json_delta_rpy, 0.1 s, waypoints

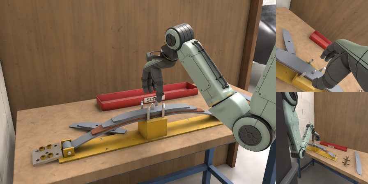R 536 -96 182, 2 -1 -100, 85 -52 2, 74, tips 19 10 149, 27 102 150, 5 103 150, -16 104 145. Base. Camera 85 653 516, 53 -77 -35, -82 -57 0

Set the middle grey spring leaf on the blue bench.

{"arm": {"position": {"x": -0.4, "y": 0.3, "z": -8.2}, "rotation": {"roll": -0.4, "pitch": 0.3, "yaw": -1.3}, "grip": 0.63, "thumb": {"thumb_x": 0.0, "thumb_y": 0.2, "thumb_z": 0.0}, "index": {"index_x": 0.0, "index_y": 0.1, "index_z": 0.0}, "middle": {"middle_x": 0.0, "middle_y": 0.2, "middle_z": 0.0}, "ring": {"ring_x": -0.1, "ring_y": 0.9, "ring_z": 0.0}}, "base": {"forward": -0.4, "left": 0.0, "turn_left": 0.0}}
